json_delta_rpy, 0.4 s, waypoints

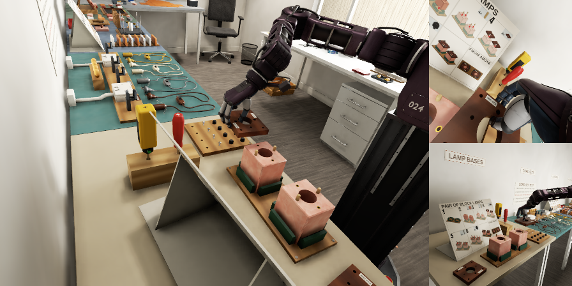R 516 -318 161, 0 0 -100, 97 -26 0, 23, tips 12 21 104, 20 56 105, 5 56 105, -8 35 47, -18 35 43. Base. Camera 957 131 519, -53 -63 -57, -80 59 10

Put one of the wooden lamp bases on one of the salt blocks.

{"arm": {"position": {"x": -2.4, "y": 85.4, "z": 14.2}, "rotation": {"roll": 0.2, "pitch": 0.2, "yaw": 4.4}, "grip": 0.10, "thumb": {"thumb_x": 0.6, "thumb_y": 9.2, "thumb_z": -2.0}, "index": {"index_x": -0.5, "index_y": -4.8, "index_z": -1.2}, "middle": {"middle_x": -0.3, "middle_y": -4.0, "middle_z": -0.6}, "ring": {"ring_x": -0.1, "ring_y": 0.1, "ring_z": -0.2}, "little": {"little_x": 0.5, "little_y": -0.8, "little_z": 0.6}}, "base": {"forward": 0.2, "left": -0.1, "turn_left": 0.0}}
